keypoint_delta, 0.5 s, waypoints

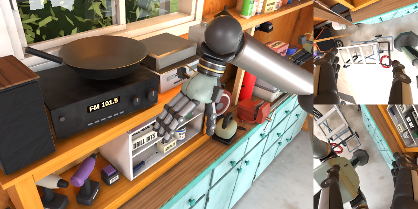R 496 391 766, -25 96 -12, -29 4 96, 126, tips 0 -75 145, 23 74 147, 0 74 147, -23 74 147. L 86 395 487, -25 95 -20, 85 31 43, 126, tips 0 76 145, 23 -74 147, 0 -74 147, -23 -74 147. Camera 614, 2 55 83, 100 -3 0

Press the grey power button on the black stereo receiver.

R501500500500501500500500500 L428522536477481373457457521
